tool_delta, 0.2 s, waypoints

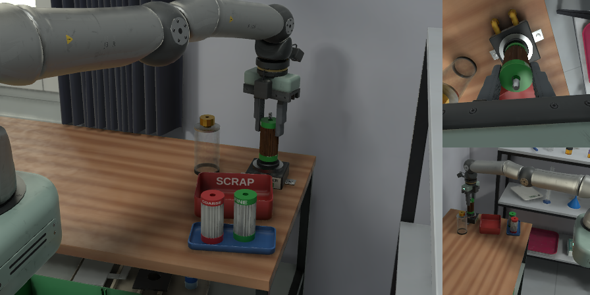R 111 511 1297, 0 100 -1, 82 0 -57, 39. Base. Camera 1336, 1 40 92, 100 -2 0

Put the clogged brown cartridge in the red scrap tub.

R502500459500501500490 B500500500
